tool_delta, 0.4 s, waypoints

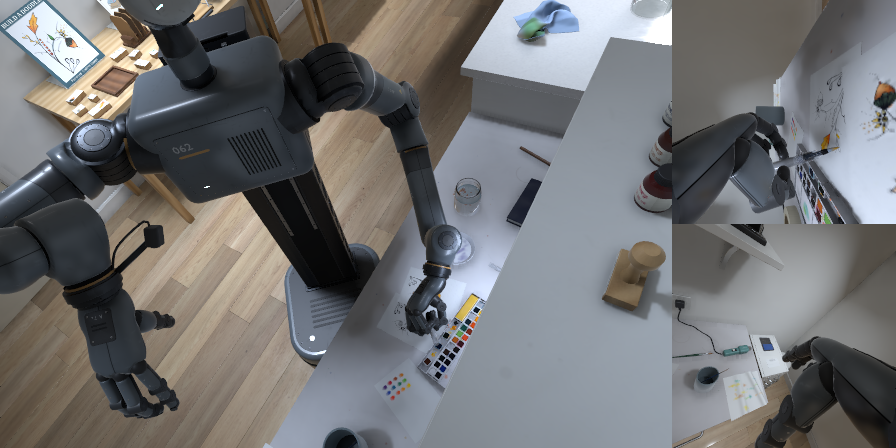R -368 538 154, 0 100 0, 17 0 -98, 96, tips 17 -13 122, 29 106 123, 6 107 125, -18 107 121. L 10 1001 314, 26 66 -70, 87 15 46, 1, tips 17 -33 108, 25 -57 109, 6 -44 69, -13 -41 62. Base. Camera 1796, -19 82 54, 98 22 0

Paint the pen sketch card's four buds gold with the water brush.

R499500500 L500498502500500500499t501498499i500502499m500500501r500500500 B500500500
